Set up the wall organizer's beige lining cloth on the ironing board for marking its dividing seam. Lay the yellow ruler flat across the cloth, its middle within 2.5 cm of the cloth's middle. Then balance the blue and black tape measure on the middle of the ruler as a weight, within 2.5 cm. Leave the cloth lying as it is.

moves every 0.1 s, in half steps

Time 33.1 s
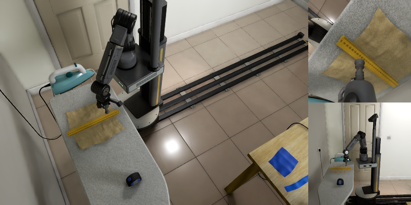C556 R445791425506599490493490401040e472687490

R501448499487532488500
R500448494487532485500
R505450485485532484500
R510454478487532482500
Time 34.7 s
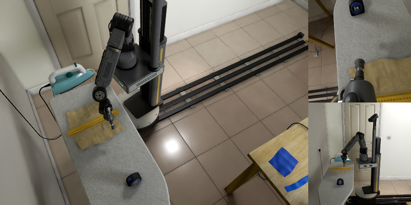C556 R459779392533574442412502453040e469690486

R521510452495524470500
R521510452495524470500
R520510453495522470500
R521510452495522467500
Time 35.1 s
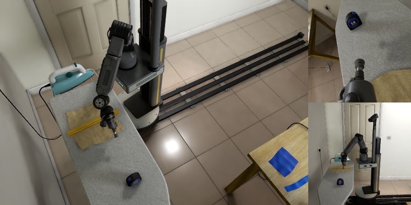C556 R463782381538564433408522468040e468695479

R521510452495522467500e501528467
R521510452495520467500e502530466
R521508452496518466500
R519508452496516466500
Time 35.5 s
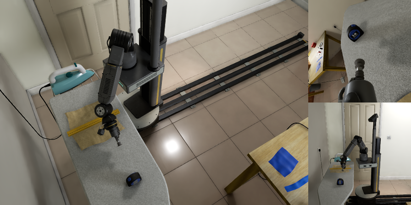C556 R467784371542553426411542480040e467701472

R519510452496516466500
R521510452498516464500
R521510452497514463500
R521510455497512463500
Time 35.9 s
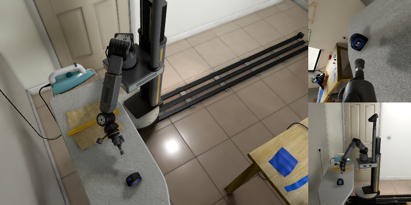C556 R472786359546537419426567489040e465710465

R521512457498512464500
R518512460499512463500
R516510464498510462500
R515510468498508464500
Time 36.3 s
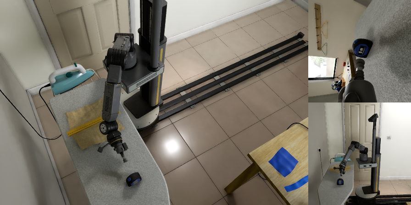C556 R476789351548523415447584493040e462719459

R514510474499506469500
R513510478499504472500
R510508481499502477500
R508508485498502483500
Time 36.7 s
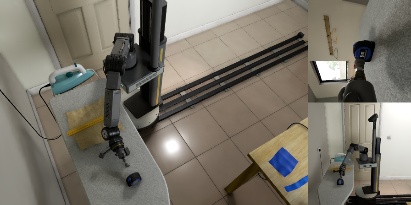C556 R478791346549513414464593494040e460727455

R506508489499502490500
R506506492500500494500
R504502496500500497500
hold
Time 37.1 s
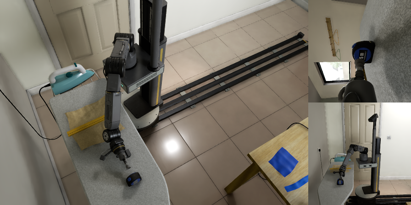C556 R479791344549511413468595494040e460730454

R500500500
hold
R500500497500500500460
R505500488
R511502477501498499500
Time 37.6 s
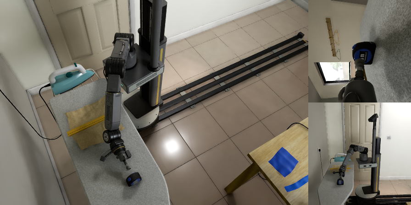C556 R480792342549511413468595494040e460731453

R516504473
R514502474500498497500
R513504478
R511502482
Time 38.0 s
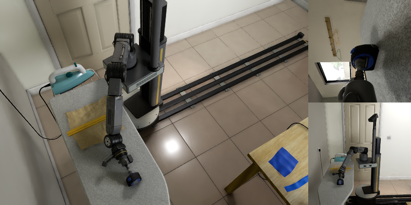C556 R483792337550510414470595494000e461737451

R509502486
R505502490
R503502495
hold
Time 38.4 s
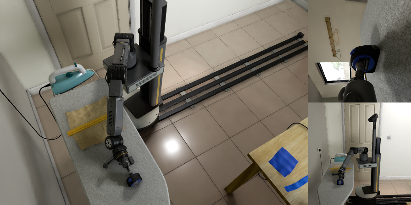C556 R484792335550510414470595493000e462740451

hold
hold
R499484501
R496464504
R484446522e499444517
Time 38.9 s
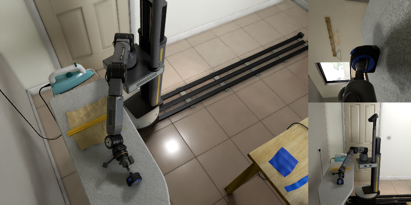C556 R484790335550510414470595494000e461737452

R469448543e491428524
R454462562e482424532
R443480574e475430532
R438492581e473440532
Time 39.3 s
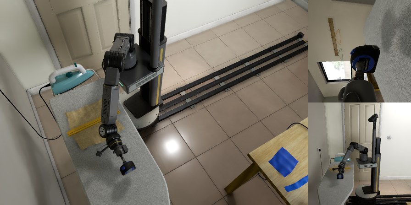C556 R476781346550510414470595494000e458721458

R438496584e473448532
R438498584e473456532
R440496583e474460531
R437496583499500499500e473464529
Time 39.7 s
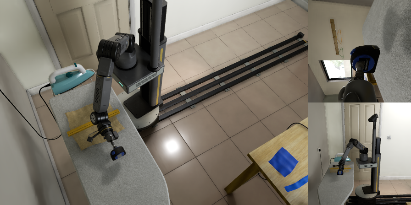C556 R461781367550511414470595494000e453710465

R437498583e473468529
R440498583e473472529
R438498584e473476529
R438498584e473478527
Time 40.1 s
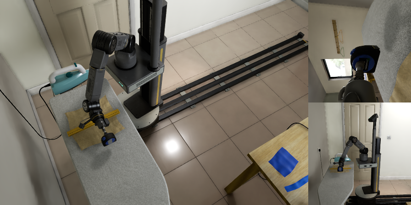C556 R450780383550510414470595494000e447704472

R438498584e472482525
R438498584e472484525
R437500583499500499500e470490524
R441502579
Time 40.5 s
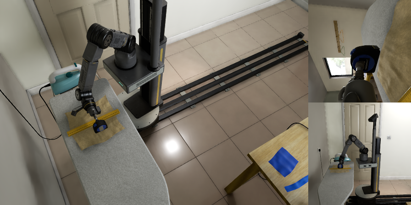C556 R435780404550509414471595493000e441700478

R446506572
R457516557
R470526542
R483530523
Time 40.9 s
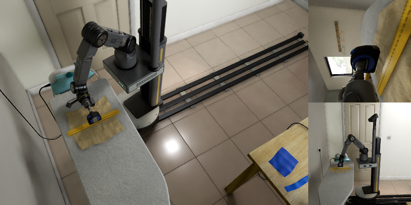C556 R426783416550509414471595493000e435701480

R492526509
R499516501
hold
hold
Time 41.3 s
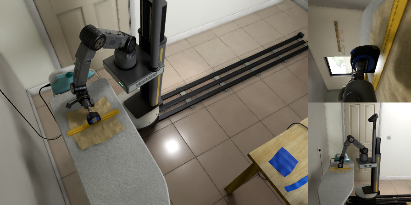C556 R425787418550509414471595493000e433704478

R500508500
R500514500
R500516500
R500512500
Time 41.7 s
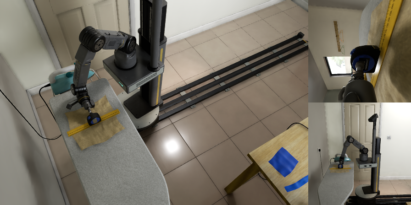C556 R425789418550509414471595493000e432706477

R500510500
R500508500
hold
hold
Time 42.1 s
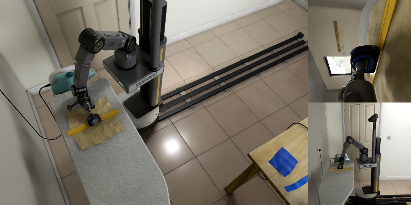C556 R425791418550509414471595493000e431707476

R500502500500500500530
hold
hold
hold
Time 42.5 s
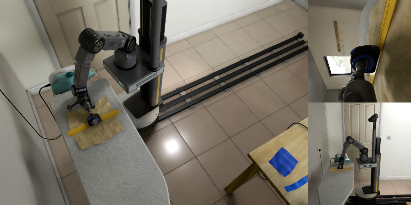C556 R425792418550509414471595493040e431707476

hold
hold
R499498501
R495498510501500501500
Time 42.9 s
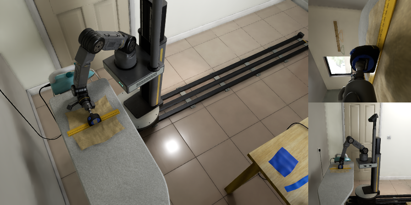C556 R425792418550509414471595493040e431707476

R490492516505500503500
R487476522515500508500
R487458522526500514500e543440542
R492438518530500519500e560426559
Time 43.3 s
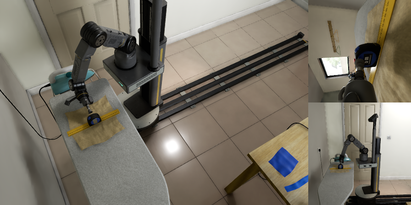C556 R422786422549521415465594503040e436699482

R494426511531500520500
R495426507533500519500
R496432504532500518500
R499448501527500516500
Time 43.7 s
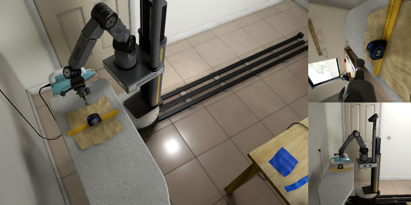C556 R421772424545545422454586523040e448685498

R499464501520500514500
R499482501512500508500
R500494500
hold
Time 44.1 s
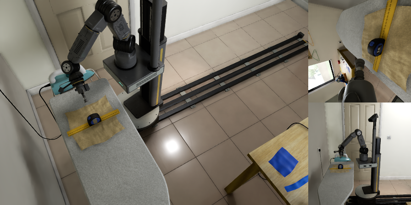C556 R421766424541558429447578534040e452682504

hold
hold
hold
hold
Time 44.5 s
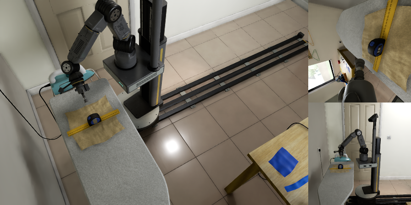C556 R421766424541558429447578533040e452682504

hold
hold
hold
hold
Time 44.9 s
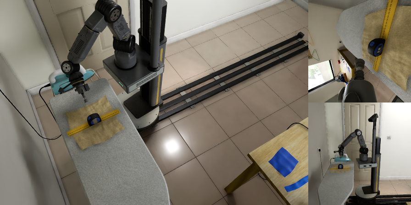C556 R421766424541558429447578533040e452682504

done
